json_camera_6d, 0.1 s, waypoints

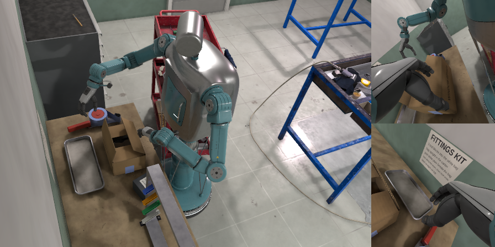R -510 -63 1781, 1 78 62, -69 46 -56, 44, tips 15 17 125, 21 76 125, 4 77 126. L -189 90 1702, -15 54 83, 71 65 -29, 85, tips 15 3 124, 21 -97 125, 4 -97 125. Base. Camera 1526, 11 -67 -73
{"right": {"position": [-0.510, -0.063, 1.781], "rotation": [0.726, 0.420, -0.545, -0.688, 0.461, -0.561], "gripper": 0.044, "thumb": [0.015, 0.017, 0.125], "index": [0.021, 0.076, 0.125], "middle": [0.004, 0.077, 0.126]}, "left": {"position": [-0.189, 0.090, 1.702], "rotation": [0.693, -0.541, 0.477, 0.705, 0.646, -0.292], "gripper": 0.085, "thumb": [0.015, 0.003, 0.124], "index": [0.021, -0.097, 0.125], "middle": [0.004, -0.097, 0.125]}, "base": [0.000, 0.000, 0.000]}

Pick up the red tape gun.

{"right": {"position": [-0.522, -0.058, 1.802], "rotation": [0.488, 0.537, -0.689, -0.872, 0.266, -0.410], "gripper": 0.044, "thumb": [0.015, 0.017, 0.125], "index": [0.021, 0.076, 0.125], "middle": [0.004, 0.077, 0.126]}, "left": {"position": [-0.189, 0.089, 1.702], "rotation": [0.689, -0.540, 0.484, 0.708, 0.644, -0.289], "gripper": 0.085, "thumb": [0.015, 0.004, 0.124], "index": [0.021, -0.097, 0.125], "middle": [0.004, -0.097, 0.125]}, "base": [0.000, 0.000, 0.000]}
